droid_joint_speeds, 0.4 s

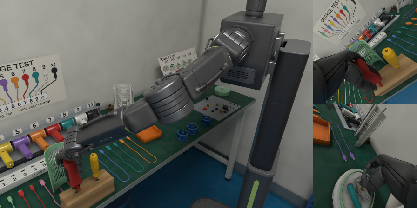R joints 23 43 -55 91 25 -41 33, 497 -202 885, 0 -1 -100, 95 30 0, 0, tips 15 33 90, 17 42 91, 5 36 58, -8 35 52, -18 34 47. L joints 27 81 -60 70 131 -30 -58, 441 558 986, 0 -1 -100, -96 27 0, 66, tips 13 0 105, 18 -79 105, 3 -79 105, -10 -79 102, -24 -80 90. Torso joints 917. Base. Camera -105 964 1582, 43 -76 -48, -86 -51 2

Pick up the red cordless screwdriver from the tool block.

[0.00, 0.00, 0.00, 0.00, 0.00, 0.00, 0.00, 1.00, 0.000, 0.000, 0.000, 0.000, 0.000, 0.000, 0.000, 0.000, 0.000, 0.000, 0.000, 0.000, 0.000, 0.000, 0.000, 0.00, 0.00, 0.00, 0.00, 0.00, 0.00, 0.00, 0.30, 0.000, -0.009, 0.000, 0.000, 0.013, 0.000, 0.000, 0.015, 0.000, 0.000, 0.016, 0.000, 0.000, 0.029, 0.004, 0.000, 0.000, 0.000, 0.000]
